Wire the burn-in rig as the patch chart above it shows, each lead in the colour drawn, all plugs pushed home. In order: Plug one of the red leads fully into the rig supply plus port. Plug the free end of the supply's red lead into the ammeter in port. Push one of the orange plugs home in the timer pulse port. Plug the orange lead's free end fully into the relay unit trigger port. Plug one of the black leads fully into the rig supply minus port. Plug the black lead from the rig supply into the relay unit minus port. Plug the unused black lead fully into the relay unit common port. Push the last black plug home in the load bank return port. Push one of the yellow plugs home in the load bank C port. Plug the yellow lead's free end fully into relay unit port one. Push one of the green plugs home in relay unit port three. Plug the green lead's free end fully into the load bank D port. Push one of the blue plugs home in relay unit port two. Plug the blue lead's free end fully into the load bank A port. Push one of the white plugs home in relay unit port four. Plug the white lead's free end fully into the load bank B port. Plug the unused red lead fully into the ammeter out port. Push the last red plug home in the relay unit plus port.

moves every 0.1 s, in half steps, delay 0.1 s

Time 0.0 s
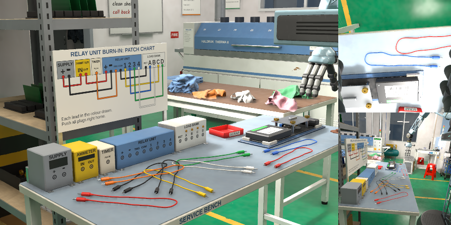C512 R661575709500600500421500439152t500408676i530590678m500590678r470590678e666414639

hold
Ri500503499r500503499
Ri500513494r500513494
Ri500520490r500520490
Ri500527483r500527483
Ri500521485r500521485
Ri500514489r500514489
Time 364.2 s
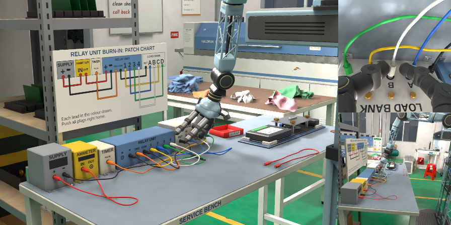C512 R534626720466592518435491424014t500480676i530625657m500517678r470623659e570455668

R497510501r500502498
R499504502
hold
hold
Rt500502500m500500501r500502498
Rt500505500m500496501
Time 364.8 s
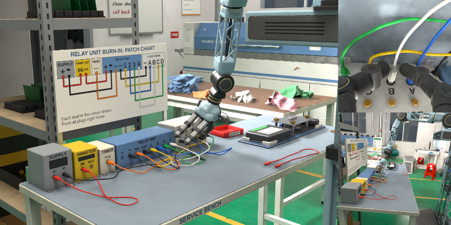C512 R533629721466592518435491424014t500480676i530625657m500517678r470623659e570457668

Rt500505500
Rt500505500m500494500r500502498
Rt500505498m500492497
Rt500514493i500497503m500477489r500499501
Rt500523488i500493506m500464479r500496503
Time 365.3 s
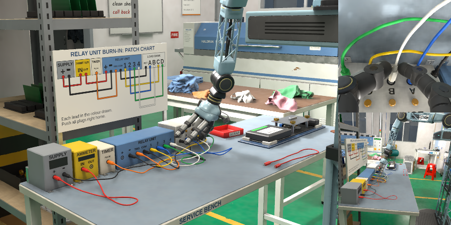C512 R533629721466592518435491424008t500484677i530625657m500515679r470622660e570457668

Rt500526486i500491508m500461476r500492506
Ri500492506m500461476r500492506
Ri500492506r500492506
R500498500i500493505r500492505
Rr500492505
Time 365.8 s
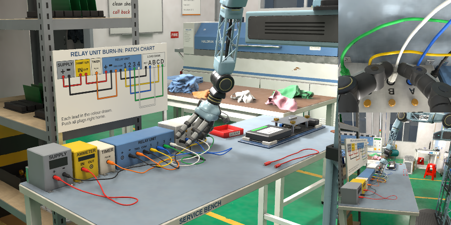C512 R533629721466592518435491424004t500486675i530611668m500513678r470613667e570457668

R499498502r500493504
R498498504i500501499r500492504
R495496507
R493496510500500500500r500494503
R491496511r500494503
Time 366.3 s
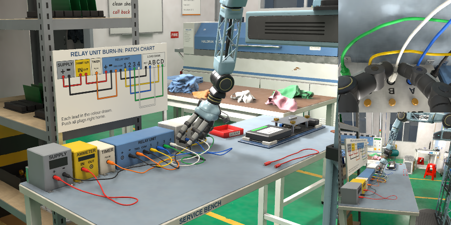C512 R533628721466592518435491424004t500486675i530604673m500513678r470600674e570457668

R489498515
R486498516
R488496517
R489496515
hold
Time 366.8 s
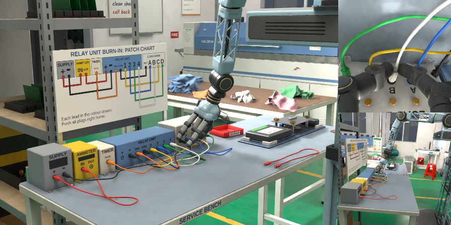C512 R533628722466593517436491424004t500486675i530603674m500514678r470595676e568458668

hold
R490502513
R492506514
hold
hold
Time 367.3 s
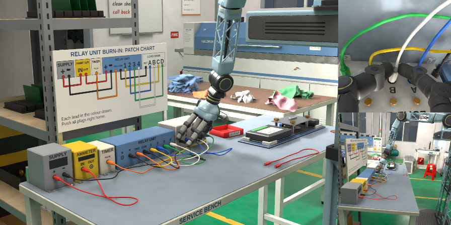C512 R532629722466593517436491424004t500486675i530603674m500514678r470595676e568459668

hold
hold
R493502510
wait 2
R493502512
R492500514
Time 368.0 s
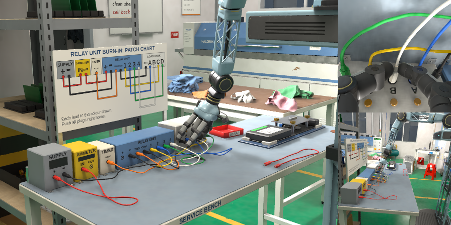C512 R532629722466592517436491424004t500486675i530603674m500514678r470595676e568459668

hold
hold
R498502505t500524488m500460477
R502502501t500517492i500510494m500469484r500508496
R502502501t500504498i500517488m500488495r500517491
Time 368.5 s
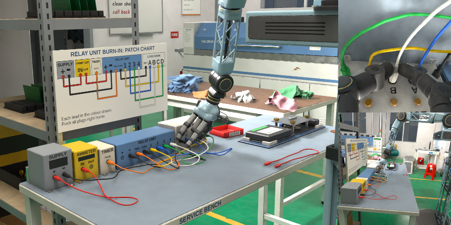C512 R532629722466592518436491424004t500486674i530603673m500514678r470595676e568459668

R502502501t500495501i500515490m500502500r500521488
Rt500494501i500515488m500504500r500516489
Rt500494501m500504500r500511491
R502498501t500494502r500510492
R504490500t500493502
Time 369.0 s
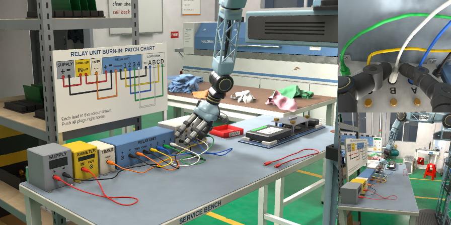C512 R532629722466592518436491424010t500484675i530623658m500517678r470619662e569459668

R509478495t500493502m500502500
R516464488m500500501
R528448471t500495501m500499500
R538436458t500501500
R545430448
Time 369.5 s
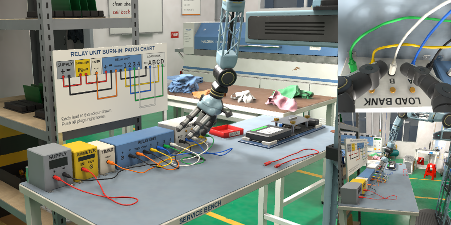C512 R537620719466592518435491424018t500477676i530624657m500518678r470625657e571451668

R548434445t500503500
R537448455
R524466469t500501500
R513486486
hold
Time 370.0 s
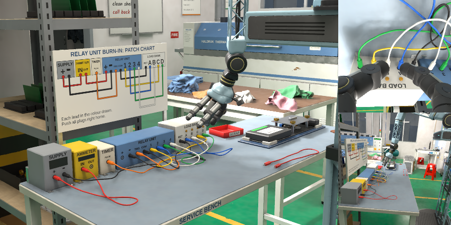C512 R546607708466592519435491424015t500479676i530624657m500518678r470625657e572433664

hold
hold
hold
Rt500497501m500503501
Rt500480506m500521506
Rt500458507m500545506
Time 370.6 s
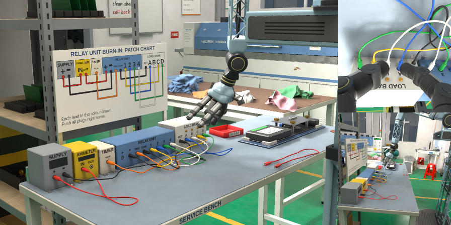C512 R546607708466592518435491424016t500479676i530624657m500518678r470625657e572433664

Rt500440501m500556501
Rt500446495m500552494
hold
Rt500482493
Rt500492496
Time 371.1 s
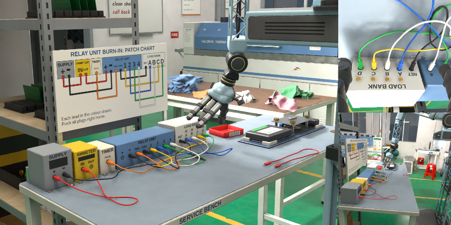C512 R546607708466592518435491424148t500415679i530624657m500586680r470625657e572433664

hold
R507494494500498500500t500501499m500497500
R520488485500494500500t500506500m500493500
R544492469500478500500t500509500m500491500
R570510450498456499500t500510499m500490499e545504517
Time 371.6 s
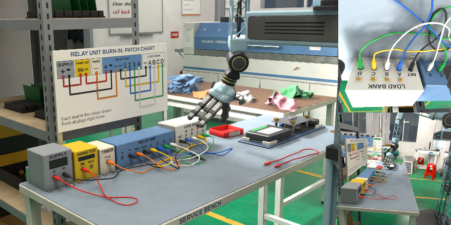C512 R548606707466592517437491423152t500411676i530624657m500586679r470625657e573431663

R587526440496438500500t500510499m500490499e552520525
R587532440494430499500t500508500m500490500
R579532445492428499500t500507500m500490500
R570534445491428496500t500506500m500489500
R568532449492428494500t500507500m500489500
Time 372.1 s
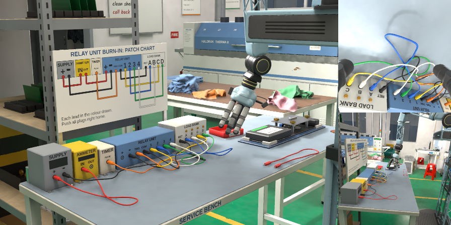C512 R566611693463593497482489402122t500425676i530624657m500570678r470625657e581436668

R570534450492428494500t500507500m500489500
R573534449492428492500t500508500m500489500
R574536445494428493500t500508500m500489500
R578536442496430494500t500509500m500488498e486536502
R586538439498436495500t500509500m500488493e501536507
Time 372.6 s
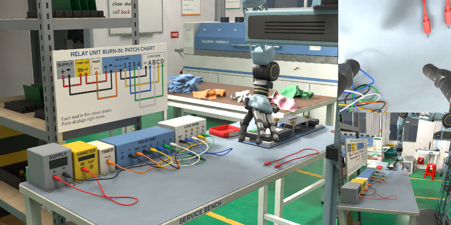C512 R585620679478593472542483411095t500435676i530624657m500553678r470625657e576447669

R576534446497454497500t500509500m500489488e509530508
R552524462499476497500t500509500m500490485
R526512481t500509500m500491489
Rt500509496m500490494
Rt500510490m500490498
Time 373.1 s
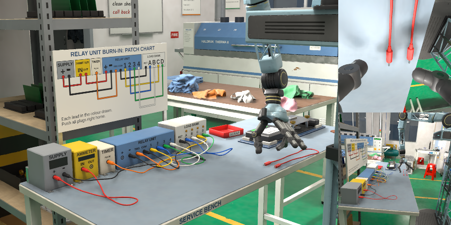C512 R600627668490593465569481430064t500447676i530624657m500534662r470625657e579452671

Rt500511486m500494499
Rt500510485m500495500
Rt500510490m500495500
Rt500508495
Rt500507499
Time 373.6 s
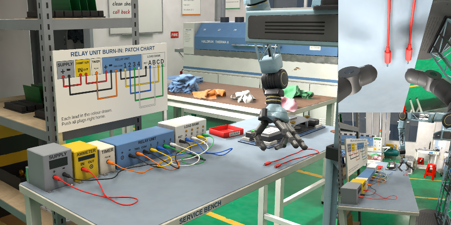C512 R601627668491593465569481430036t500464659i530624657m500524660r470625657e578452671

Rt500506500
Rt500506501
Rt500502500m500499499
Rt500504499i500498502m500493497r500497502
Rt500502500i500500499m500500501r500499500
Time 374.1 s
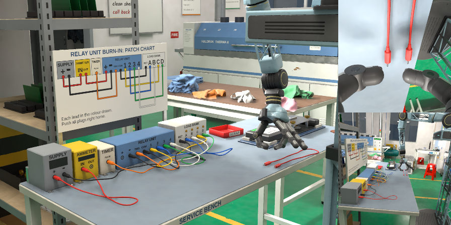C512 R601627668491593465569481430025t500473658i530624657m500521660r470625657e578453671

Rm500499500
Rt500502501i500502498m500504502r500502498
Ri500503497
Ri500503497r500501500
Ri500505496m500501500
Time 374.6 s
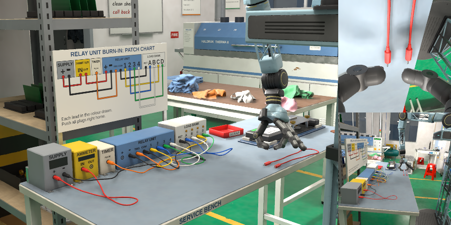C512 R601627668491593465569481430022t500476658i530621661m500521660r470624657e578453671

Ri500503497
R500504500
R500516500i500505496
R498530499t500502500i500505495m500498500
R498542499500502500500t500502499i500505496m500498499
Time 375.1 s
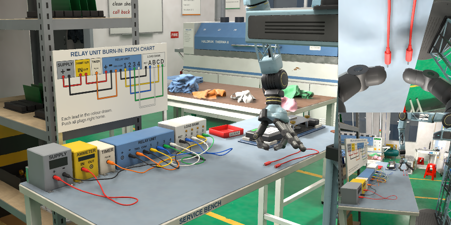C512 R601628668491593465569481430022t500476658i530620661m500522660r470625657e578454671

R499550497t500505498i500501499m500493497r500497502
R501546498t500500499i500504497m500499500r500500499
R500536500t500503499i500502498m500495499r500499501
R499522502t500499501i500504497m500501502r500503498
R498516499t500501500i500501499m500498500r500500501
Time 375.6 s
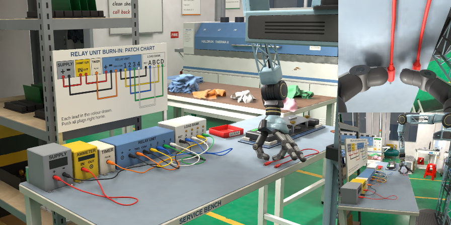C512 R600639667490593465568481429015t500479657i530623659m500517659r470624658e579464672

Rt500500501i500501499m500502501r500500499
R501504498
Rt500499502i500503497
Rt500500501i500503497m500499500r500501499
Rt500504501m500495500r500501500
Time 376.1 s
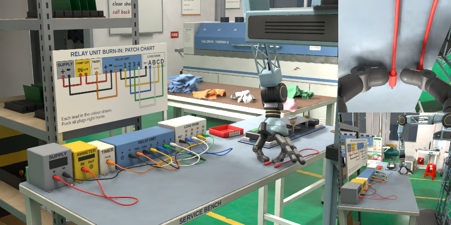C512 R600640668490593466568481429014t500480657i530622659m500518660r470624657e580465672

hold
Rm500495500
Rt500503501i500503497m500495500
Rm500495500
Rt500501499i500502498m500494496r500498502
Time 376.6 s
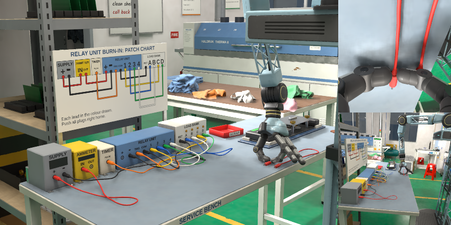C512 R600641668490593466568481429005t500484657i530622660m500513660r470625657e580466672

Rt500506496i500499501m500487491r500495505
R499502497t500509494i500495504m500482488r500491507
Ri500492506r500492507
R499498497t500511494i500492506m500481488r500492506
R499492497i500492506r500492506
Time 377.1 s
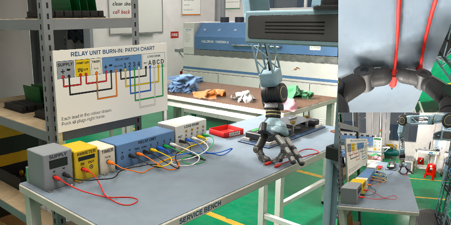C512 R600641668490593466568481429005t500484657i530616665m500512660r470617663e580466672

R498484499498500499500t500510495i500492505m500483490r500492505
R500472500493500495500t500506497m500489494r500492505
R500464500491500492500t500505497i500497502m500492495r500492505
R499464502490500489500t500506496i500496502m500491495r500492504
R500468500491500492500t500507496m500489494
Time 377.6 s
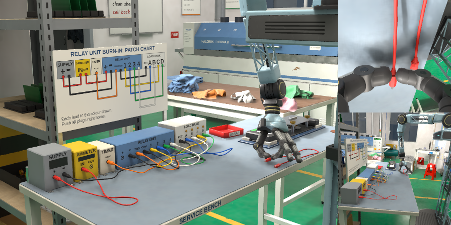C512 R600635667493592463567477430004t500484658i530606671m500511660r470605671e574463671

R500478500493500495500t500509495i500498501m500487493r500496502
R502486501t500508496i500497502m500489494r500495502
Rt500506497i500496502m500492496r500495502
Ri500498501
hold
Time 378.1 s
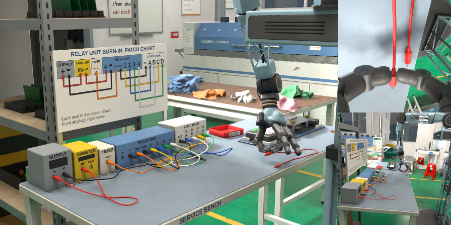C512 R600630667497591458566471431004t500484658i530600674m500512660r470596676e568461668

Ri500499500
hold
R499490497
R497472497i500497501
R485440494500502500500e491442490
R467410486500510500500e481412479
